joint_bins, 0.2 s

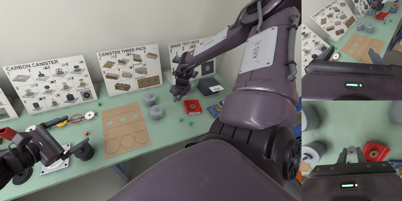R joints -39 128 -8 99 -33 20 -45, 407 -490 76, 1 0 -100, -22 -97 0, 30. L joints 27 62 -35 128 -41 -1 -137, 456 49 238, 37 -81 -45, -91 -22 -34, 110. Torso joints 825. Base. Camera 117 -49 653, 51 -40 -76, -61 -79 0

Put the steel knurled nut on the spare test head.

168 134 94 140 127 138 92 0 128 128 128 128 128 128 128 255 128 128 128 128
